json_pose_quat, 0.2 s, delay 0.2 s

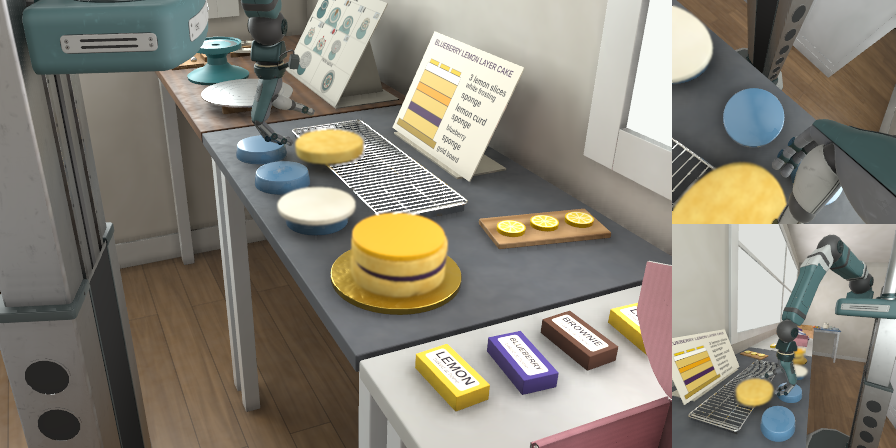R 268 479 931, 58 14 -80, -78 -19 -60, 61, tips -3 -19 117, 21 57 126, 4 57 125. Camera 269 -979 1469, 6 89 -46, 100 -7 -1
{"arm": {"position": [0.268, 0.479, 0.931], "rotation": [0.248, -0.746, 0.585, -0.196], "gripper": 0.061, "thumb": [-0.003, -0.019, 0.117], "index": [0.021, 0.057, 0.126], "middle": [0.004, 0.057, 0.125]}}

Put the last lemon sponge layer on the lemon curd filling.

{"arm": {"position": [0.270, 0.479, 0.919], "rotation": [0.249, -0.745, 0.586, -0.198], "index": [0.021, 0.057, 0.125], "middle": [0.004, 0.057, 0.126]}}
